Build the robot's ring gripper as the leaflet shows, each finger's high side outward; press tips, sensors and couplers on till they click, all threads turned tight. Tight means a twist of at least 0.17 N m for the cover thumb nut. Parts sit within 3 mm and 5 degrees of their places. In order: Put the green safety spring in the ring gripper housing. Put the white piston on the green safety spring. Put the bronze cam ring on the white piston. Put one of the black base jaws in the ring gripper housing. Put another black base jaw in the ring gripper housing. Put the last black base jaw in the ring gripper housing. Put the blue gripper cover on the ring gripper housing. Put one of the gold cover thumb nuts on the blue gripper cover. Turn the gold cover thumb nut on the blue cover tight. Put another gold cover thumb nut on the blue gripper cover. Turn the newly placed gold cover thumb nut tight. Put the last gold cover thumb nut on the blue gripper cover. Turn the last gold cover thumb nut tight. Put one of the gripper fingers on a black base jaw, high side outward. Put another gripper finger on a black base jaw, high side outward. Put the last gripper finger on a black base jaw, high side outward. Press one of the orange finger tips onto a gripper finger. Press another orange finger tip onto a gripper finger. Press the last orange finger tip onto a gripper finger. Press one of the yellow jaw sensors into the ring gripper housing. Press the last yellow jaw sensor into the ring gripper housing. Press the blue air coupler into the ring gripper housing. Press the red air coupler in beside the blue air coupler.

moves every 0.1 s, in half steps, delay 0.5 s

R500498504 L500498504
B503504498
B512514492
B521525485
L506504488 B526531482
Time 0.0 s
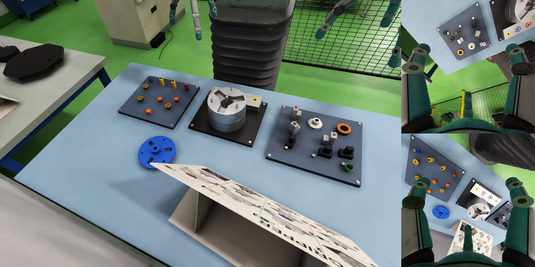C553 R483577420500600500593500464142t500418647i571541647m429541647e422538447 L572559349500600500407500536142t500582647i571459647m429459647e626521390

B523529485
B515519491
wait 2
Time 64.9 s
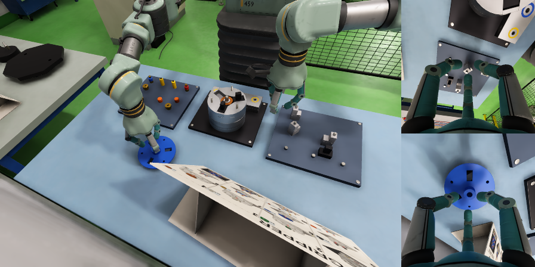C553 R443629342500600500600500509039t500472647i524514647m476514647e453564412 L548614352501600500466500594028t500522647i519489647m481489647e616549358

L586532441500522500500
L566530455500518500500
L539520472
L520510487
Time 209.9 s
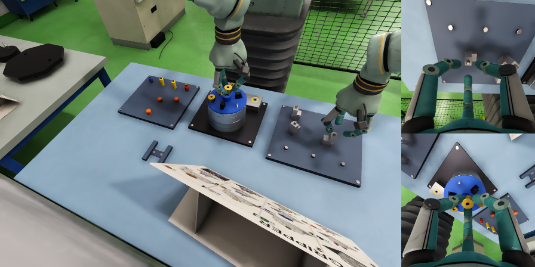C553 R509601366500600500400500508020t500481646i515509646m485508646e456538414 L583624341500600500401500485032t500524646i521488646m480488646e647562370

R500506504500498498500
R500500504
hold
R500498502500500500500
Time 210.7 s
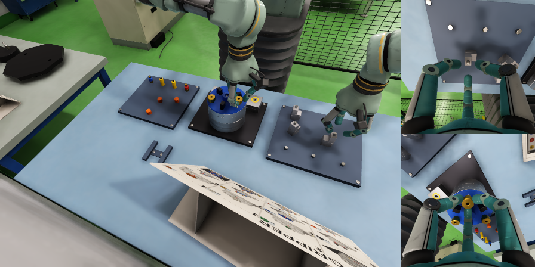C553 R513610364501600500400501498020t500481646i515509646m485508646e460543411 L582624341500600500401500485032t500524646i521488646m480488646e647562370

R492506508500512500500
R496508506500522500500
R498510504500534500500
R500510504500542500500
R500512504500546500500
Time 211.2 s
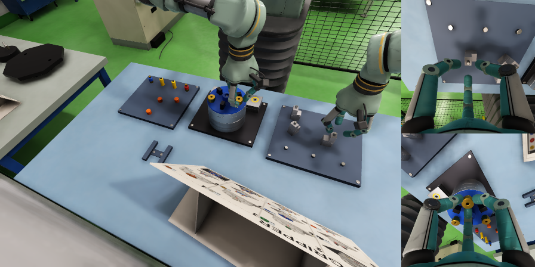C553 R513610364500600500400500498020t500481646i516509645m485508645e459544411 L582624341500600500401500485032t500524646i521488646m480488646e647562370

R500514504500546500500
R498510504498534500500e502524494
hold
hold
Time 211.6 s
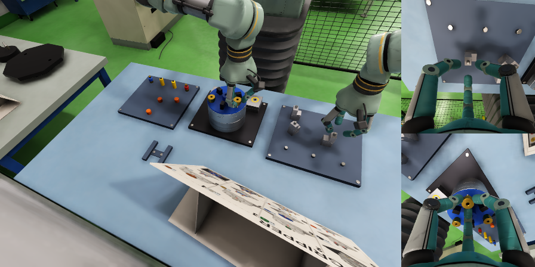C553 R512611364500600500400500510020t500481645i516509645m485508645e459545411 L582624341500600500401500485032t500524646i521488646m480488646e647562370

hold
hold
hold
R500500502500516500500
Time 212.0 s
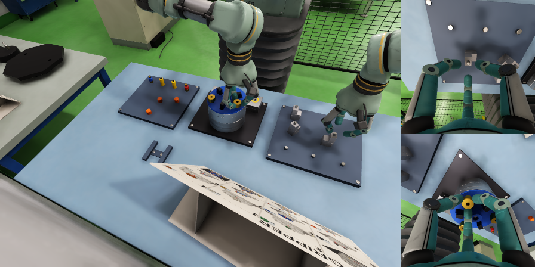C553 R512614365500600500405500532020t500482645i516509645m485509645e458548410 L582624341500600500401500485032t500524646i521488646m480488646e647562370

R500500500500536500500
R500500500500572500500
R500498500500604500500t500511495i487492493m512491493
R500498502500628500500t500512494i485491492m514489491
R500498502500640500500t500514494i483490491m516488490
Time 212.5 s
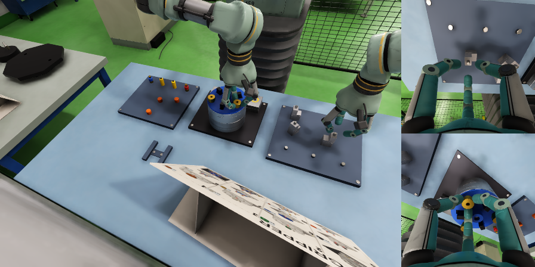C553 R512614365500600500406500535020t500481645i516508645m486509645e458549410 L582624341500600500401500485032t500524646i521488646m480488646e647562370

R500498502500646500500
R498498502500646500500e502534496
R498498502500646500500
R498500502500646500500
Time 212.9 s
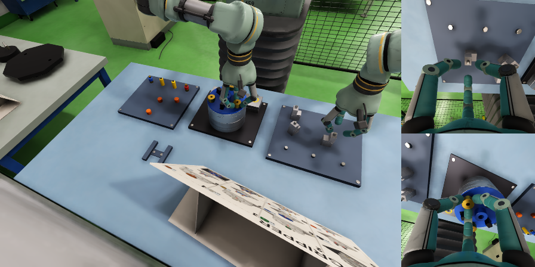C553 R512614365500600500431500572019t500482645i516509645m485509645e458551410 L582623341500600500401500485032t500524646i521488646m480488646e647562370

R498498502500646500500
R498498502500646500500
R498498502500646500500e506540496 Le494502498
R498498502500646500500
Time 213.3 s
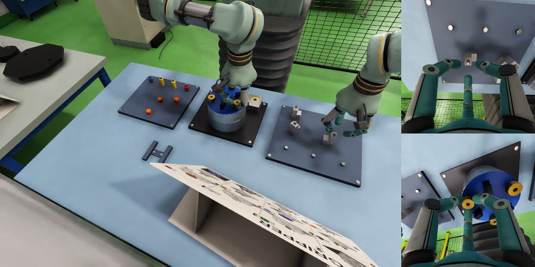C553 R512614365500600500501500600019t500482645i515509645m485509645e458555410 L582624341500600500401500485032t500524646i521488646m480488646e647562370

R498498502500646500500
R498498502500646500500
R498498502500646500500
R498498504500646500500
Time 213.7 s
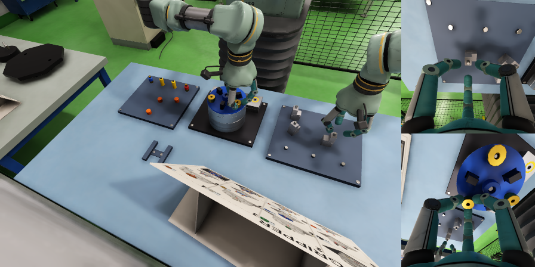C553 R512614364500600500563500578019t500482645i515509646m485509645e458560410 L583624341499600500401500485032t500524646i521488646m480488646e647562370

R498498504500646500500e506526500
R498498504500642500500
R500498504500620500500
R500498504500590500500
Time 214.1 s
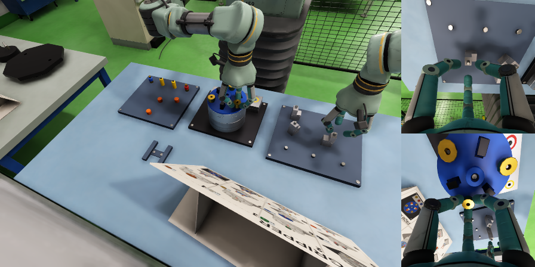C553 R512614364500600500600500502019t500482645i515509646m485509645e459566409 L582624341500600500401500485032t500524646i521488646m480488646e647562370

R500498504500554500500t500511494i486492492m514491492
R500498504498528500500t500508496i489493494m511493494
hold
hold
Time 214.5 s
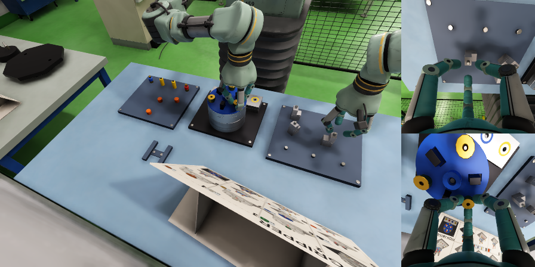C553 R512614364500600500574500433019t500482645i515509646m485509645e460569409 L582624341500600500401500485032t500524646i521488646m480488646e647562370

Rt500509496i489494494
hold
Rt500507497i490495496m509494496
R498492504t500502499i497498499m503498499
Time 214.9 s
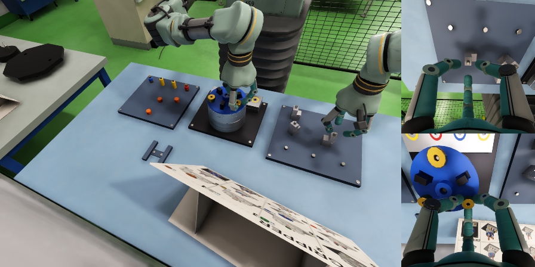C553 R512614364500600500557500418019t500482645i515509646m485509645e460571409 L582624341500600500401500485032t500524646i521488646m480488646e647562370

R498488504t500499500i501500500m499500500
R498486502t500498500i502501500m498501500
R498486502500498500500t500498500
R498488502500484500500
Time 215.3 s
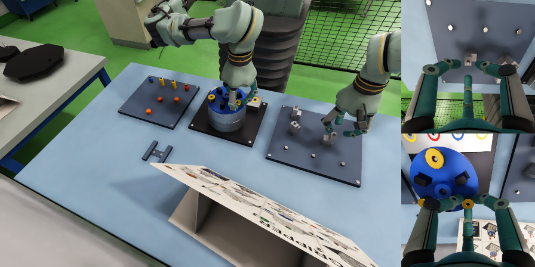C553 R512614364500600499556500417020t500482645i515509646m485509645e460571409 L582624341500600500401500485032t500524646i521488646m480488646e647562370

R500492504500464500500i501500500
R500496504500428500500i502501500m499501500
R500498502500396500500t500499500m498501500
R498496502500372500500t500498501m497501501
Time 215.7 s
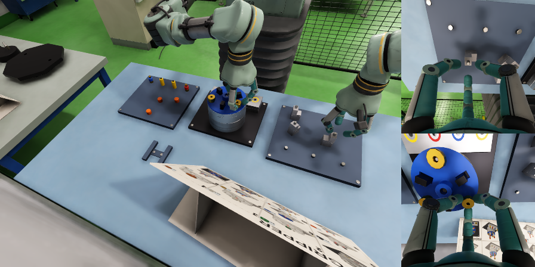C553 R512613364500600500556500417024t500480646i517510646m483510646e460570409 L582624341500600500401500485032t500524646i521488646m480488646e647562370

R498498504500362500500t500498501i502501501
R498496504500356500500m498501501
R498498504500354500500i501501500m499501500e498472500
R500496502500354500500t500499500
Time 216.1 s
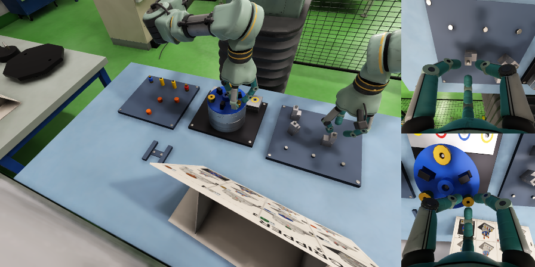C553 R512612364500600500578500438027t500479645i519511646m482511646e460567409 L582624341500600500401500485032t500524646i521488646m480488646e647562370

R500498502500354500500
R500496502500354500500
R498498504500354500500
R498496504500354500500
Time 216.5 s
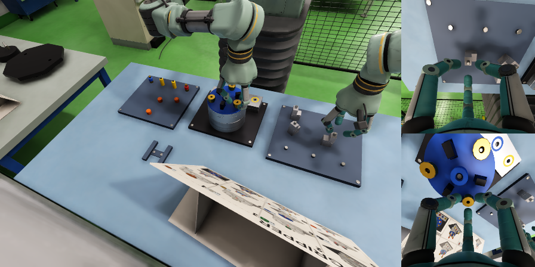C553 R512612364500600500600500498031t500477646i520512647m480511647e458561409 L582624341500600500401500485032t500524646i521488646m480488646e647562370

R498498504500354500500
R498496504500352500500
R500498504500352500500
R500496502500352498500
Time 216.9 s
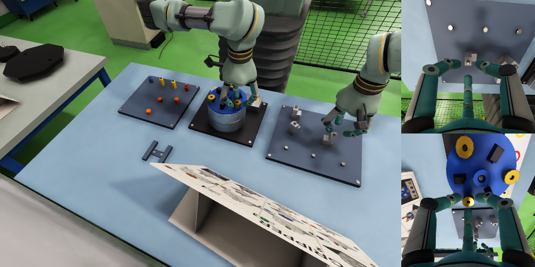C553 R512612364500600500573500569032t500476646i521512646m479512646e458556410 L582624341500600500401500485032t500524646i521488646m480488646e647562370

R500498502500354498500e506480500
R498498502500354498500
R498498504500354500500
R498496504498354500500
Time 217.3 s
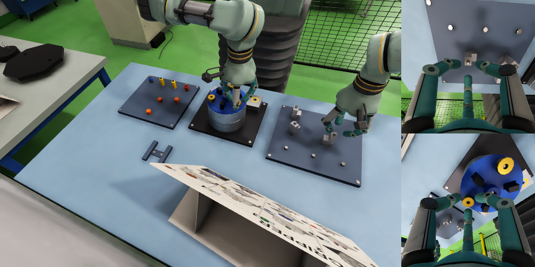C553 R512612364500600500503500600032t500476646i521512646m479512646e458551410 L582624341500600500401500485032t500524646i521488646m480488646e647562370

R500496504498354500500
R500496504500354500500
R500498502500352500500e506490500
R498498502500352500500
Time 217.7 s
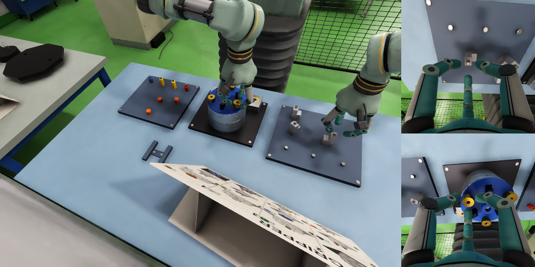C553 R512612364500600500425500567032t500476646i521512646m479512646e459547410 L582624341500600500401500485032t500524646i521488646m480488646e647562370

R498498502500354500500
R498496504500354500500
R498498504500354500500
R500498504500352500500
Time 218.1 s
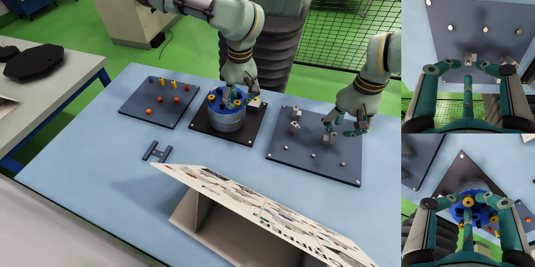C553 R512612364500600500400500505032t500476646i521512646m479512646e460543411 L582624341500600500401500485032t500524646i521488646m480488646e647562370

R498498504500358500500
R498502502500380500500
R498506504500410500500
R500506502500444500500
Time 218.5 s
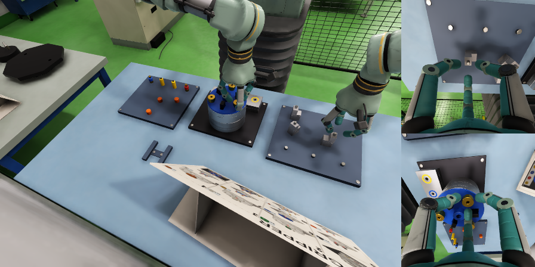C553 R512612364500600500426500433032t500476646i521512646m479512646e460541411 L582624341500600500401500485032t500524646i521488646m480488646e647562370

hold
hold
hold
hold
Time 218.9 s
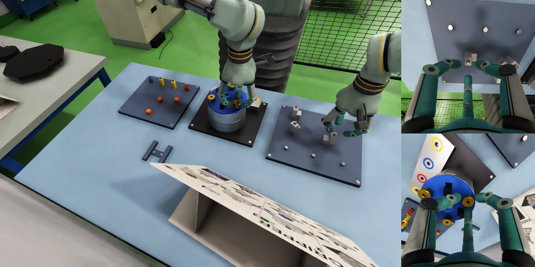C553 R512613364500600500493500400032t500476646i521512646m479512646e461539411 L582624341500600500401500485032t500524646i521488646m480488646e647562370

hold
hold
hold
R496496506
